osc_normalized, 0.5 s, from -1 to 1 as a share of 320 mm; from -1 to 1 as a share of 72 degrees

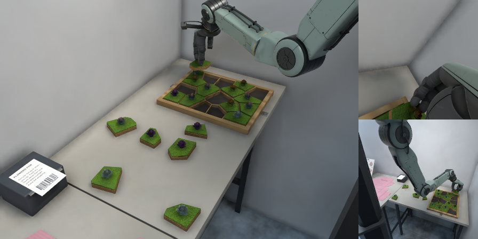R 704 65 101, 0 0 -100, 94 -35 0, 26, tips 19 34 149, 31 79 150, 9 79 150, -13 51 70. Base. Camera -337 622 671, 73 -33 -59, -40 -92 2

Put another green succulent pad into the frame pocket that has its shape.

[-0.235, -0.186, -0.017, 0.000, 0.000, 0.000, 0.80, 0.000, 0.000, 0.000, 0.000, 0.000, 0.000, 0.000, 0.000, 0.000, 0.000, 0.000, 0.000, 0.000, 0.000, 0.000]
